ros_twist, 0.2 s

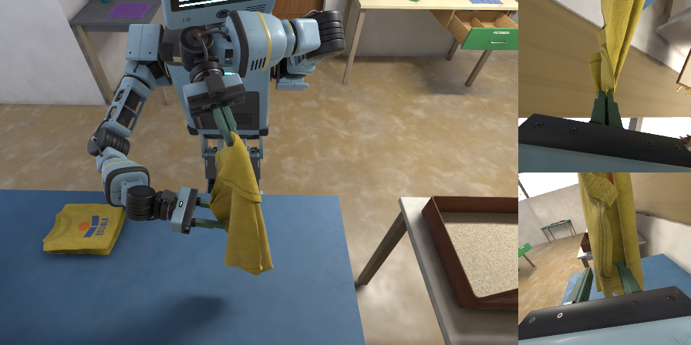R 579 41 322, 4 98 -20, 100 -4 0, 44. L 592 87 611, 84 38 -38, -41 91 1, 2. Base. Camera 1010 144 1000, -65 -1 -76, -2 100 0

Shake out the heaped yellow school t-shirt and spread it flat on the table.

right_twist: {linear: {x: 0.000, y: 0.000, z: 0.000}, angular: {x: 0.00, y: 0.00, z: 0.00}}
right_gripper: {position: 0.007}
left_twist: {linear: {x: 0.000, y: 0.000, z: 0.000}, angular: {x: 0.00, y: 0.00, z: 0.00}}
left_gripper: {position: 0.000}
cmd_vel: {linear: {x: 0.000, y: 0.000}, angular: {z: 0.00}}
